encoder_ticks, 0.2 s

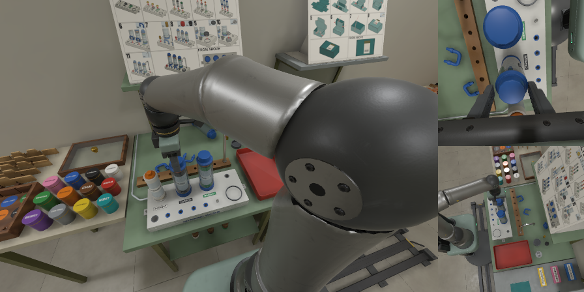R joints -6 -1 19 111 0 70 117, 386 160 208, 0 0 -100, -100 4 0, 54. Torso joints 447. Base. Camera 12 127 604, 70 -20 -69, -28 -96 0
1980,2034,2261,3312,2051,2847,3381,54,447,0,0,2048

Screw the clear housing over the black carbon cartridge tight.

1981,2034,2261,3312,2051,2847,3387,54,447,0,0,2048
